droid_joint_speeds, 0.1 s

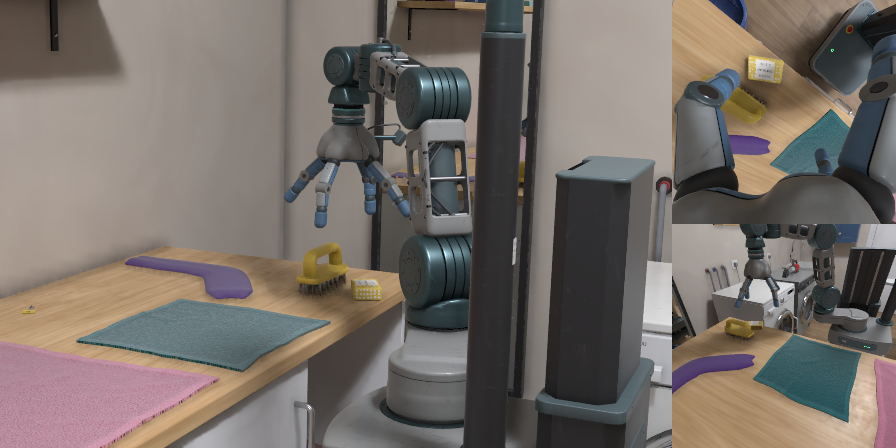R joints 74 -28 5 85 -23 90 -104, 368 -380 169, 0 0 -100, 14 99 0, 149, tips 0 -84 158, 124 0 138, 0 84 158, -124 0 138. Torso joints 505. Camera -420 1443 515, 40 -90 -18, -91 -41 2

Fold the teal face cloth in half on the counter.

[0.48, -1.11, 0.34, -0.40, 0.64, 0.06, 1.07, 0.17, 0.000, 0.054, 0.001, 0.000, 0.000, 0.000, 0.000, -0.050, 0.002, 0.000, 0.000, 0.000, -0.007]
